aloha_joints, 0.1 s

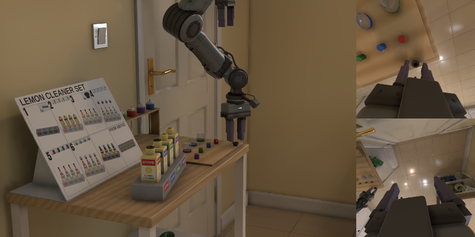R joints -38 111 22 127 -66 3 138, 348 -394 410, 0 0 -100, 0 -100 0, 94. L joints 33 23 -110 94 -43 -53 111, 139 74 39, 0 0 -100, -58 -82 0, 34. Torso joints 759. Base. Camera -477 1834 505, 42 -88 -21, -90 -43 -1
[0.579, 0.396, -1.917, 1.632, -0.743, -0.929, 1.938, 0.36, -0.660, 1.936, 0.386, 2.210, -1.157, 0.053, 2.408, 1.00, 0.759, 0.000, 0.000, 0.000]

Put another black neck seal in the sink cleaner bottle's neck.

[0.573, 0.385, -1.934, 1.593, -0.699, -0.911, 1.906, 0.36, -0.660, 1.936, 0.386, 2.210, -1.157, 0.053, 2.407, 1.00, 0.759, 0.000, 0.000, 0.000]
